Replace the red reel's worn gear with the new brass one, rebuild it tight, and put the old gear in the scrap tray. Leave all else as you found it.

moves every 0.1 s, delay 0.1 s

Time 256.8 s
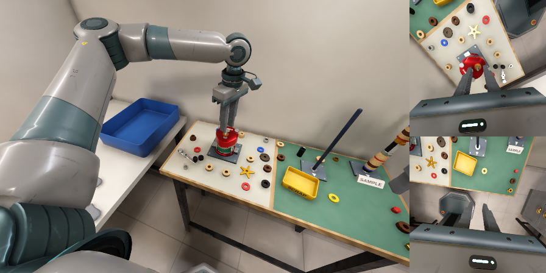C543 R597571285500600500593500463029e654518225 L521595364500600500432500427034e436524359

L522508474500444500500e526479495
L526515470500440500500e531483496
L527518468500438500500e534489497
L526520468500438499500e535492497
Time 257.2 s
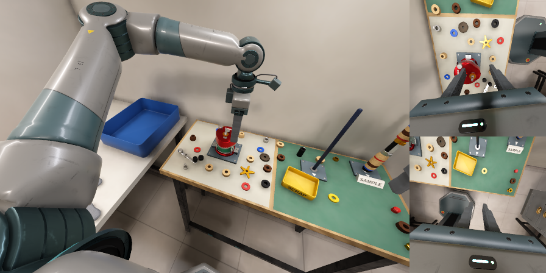C543 R597571286500600500593500463029e654518225 L528598356500600500488500401072e443517357

L525522470500437499500e535493496
L523524472500436499500e534494496
L520528476500435499500e533497496
L517531479500435499500e532499496
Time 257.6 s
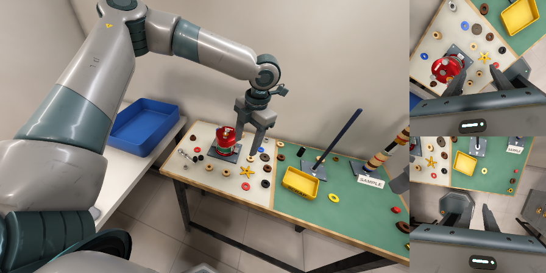C543 R597571286500600500593500463029e654518225 L537605346500600501557501418072e455514356

L513536484500434499500e529503497
L509539487500434499500e527506498
L505537492500441499500e522508499
L503532495500451499500e517508500
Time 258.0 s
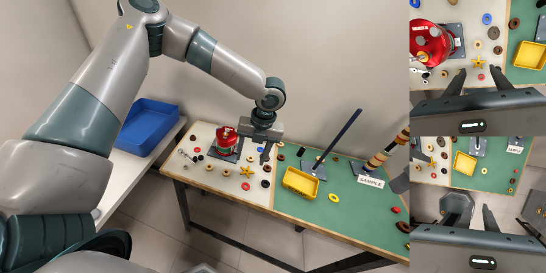C543 R597571286500600500593500463029e654518225 L541618341500600501598501480072e465514355

L501520498500468499500e511506500
L499510499
hold
hold
